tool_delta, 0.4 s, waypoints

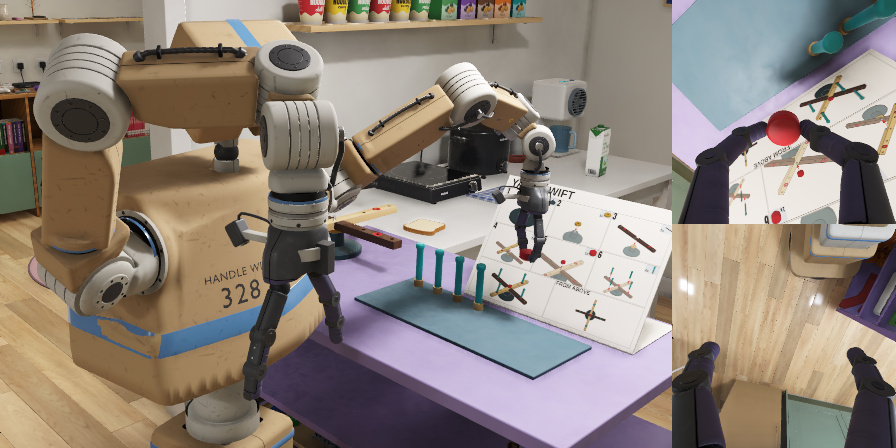R -35 379 740, 0 100 0, 55 0 83, 126, tips 0 -74 146, 0 74 147. L 415 548 1559, 0 100 -1, -18 1 98, 28, tips 0 22 145, 0 -22 146. Base. Camera 705, 0 30 95, 100 -1 0

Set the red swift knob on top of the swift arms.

R499500500500500500500 L527557488499500478485t500485495i500524491 B499500500
